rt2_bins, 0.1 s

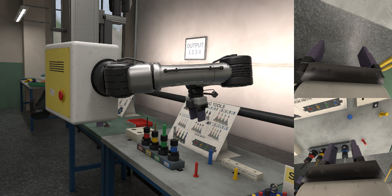R 512 -167 224, 18 -2 -98, -14 -99 0, 42. L 257 368 118, 0 0 -100, 0 -100 0, 94. Base. Camera -395 -918 458, 62 78 -13, 78 -62 4

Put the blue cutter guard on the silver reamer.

0 136 121 121 129 134 125 141 128 128 128 128 128 128 0 128 128 128
